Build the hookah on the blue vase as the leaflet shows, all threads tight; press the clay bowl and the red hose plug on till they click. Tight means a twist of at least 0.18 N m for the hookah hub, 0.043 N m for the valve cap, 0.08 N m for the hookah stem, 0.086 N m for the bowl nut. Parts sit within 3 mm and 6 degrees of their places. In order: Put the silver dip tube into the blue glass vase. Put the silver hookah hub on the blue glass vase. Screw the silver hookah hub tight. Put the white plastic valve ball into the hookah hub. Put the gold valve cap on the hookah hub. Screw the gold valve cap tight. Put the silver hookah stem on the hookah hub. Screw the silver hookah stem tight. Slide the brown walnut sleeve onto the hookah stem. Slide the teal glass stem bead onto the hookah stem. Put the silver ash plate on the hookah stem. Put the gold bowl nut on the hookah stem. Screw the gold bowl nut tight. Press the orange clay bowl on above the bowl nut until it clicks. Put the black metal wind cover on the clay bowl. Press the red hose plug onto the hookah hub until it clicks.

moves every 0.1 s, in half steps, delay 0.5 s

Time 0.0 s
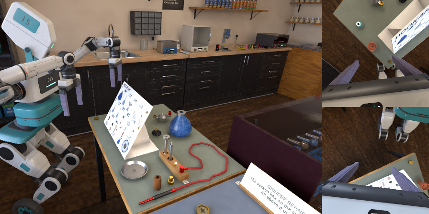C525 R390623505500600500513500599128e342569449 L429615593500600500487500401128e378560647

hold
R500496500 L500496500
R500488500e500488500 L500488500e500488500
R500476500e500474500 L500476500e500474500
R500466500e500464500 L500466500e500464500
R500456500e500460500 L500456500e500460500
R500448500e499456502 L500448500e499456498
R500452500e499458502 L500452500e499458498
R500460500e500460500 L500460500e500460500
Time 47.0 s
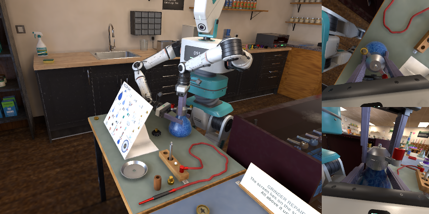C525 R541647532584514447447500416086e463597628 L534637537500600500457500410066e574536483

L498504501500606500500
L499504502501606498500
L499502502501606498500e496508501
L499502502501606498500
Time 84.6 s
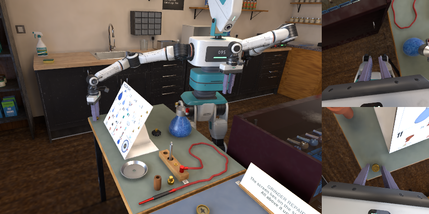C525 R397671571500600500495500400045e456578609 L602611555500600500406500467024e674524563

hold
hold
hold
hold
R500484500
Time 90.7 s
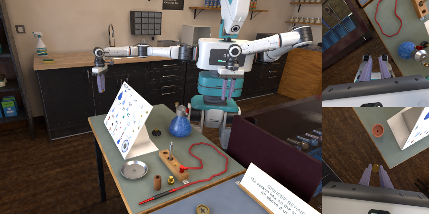C525 R401633608500600500474500403028e471566630 L592612529500600500400500497024e665524517

B511499420
B511499422
B510499424
B509499427
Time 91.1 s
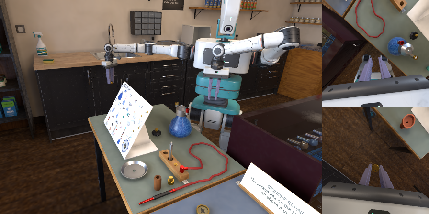C525 R408633654500600500450500413028e481566658 L572612529500600500403500523024e640524498

B509500430
B509500434
B509500438
R499500498 B508499442
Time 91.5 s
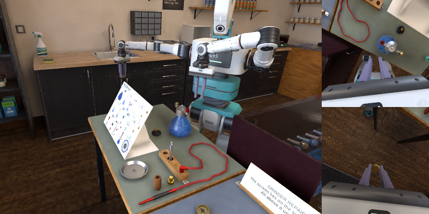C525 R425633695500600500431500428028e498566681 L554612534500600500411500546024e612524487

B507499446
B506500451
B506500456
B505500462
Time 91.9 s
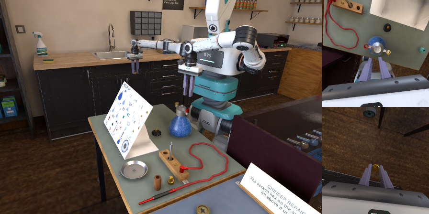C525 R448633726500600500417500444028e516566697 L540612541500600500423500564024e586524483

R498500499 B504500467
B503500473
L501500498 B503500479
L501500498 B502500485
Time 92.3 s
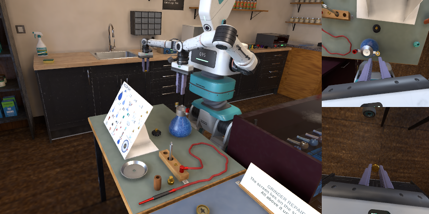C525 R470633746500600500409500458028e533566707 L531612549500600500434500575024e566524484

R497500497 L501500498 B502500491
hold
hold
hold
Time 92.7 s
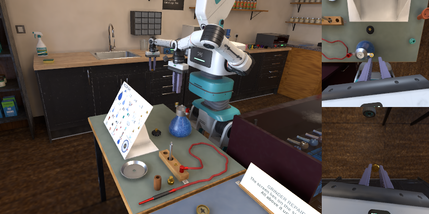C525 R484633756500600500406500467028e544566712 L526612554500600500442500581024e554524487

hold
hold
R499500498 L501500498501500498540
R499498483500494500500 L506504495502496492540
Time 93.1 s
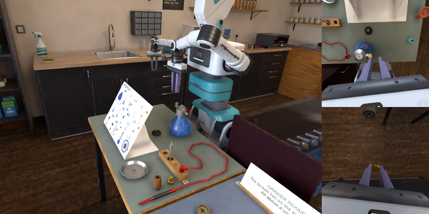C525 R486633758500600500405500469028e547566713 L524612555500600500444500583024e550524487

R500498466500486500500 L510506488507490483540
R500496444500478500500 L517510480513484471540
R496494424500470500500 L521512471518480462540
R495492406498464499500e536506498 L524512455525478453540
